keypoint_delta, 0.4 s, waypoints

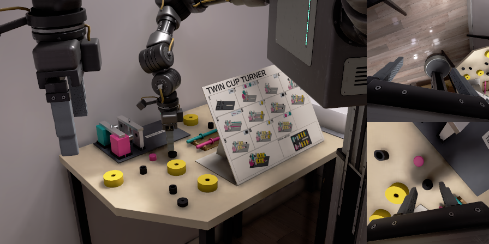R -67 614 1176, 0 100 0, -9 0 100, 51. L -155 229 498, 0 100 0, -12 0 99, 110. Camera 668, -2 42 91, 100 4 0

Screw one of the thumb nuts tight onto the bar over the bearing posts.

R505510497504500501497500500 L500500500
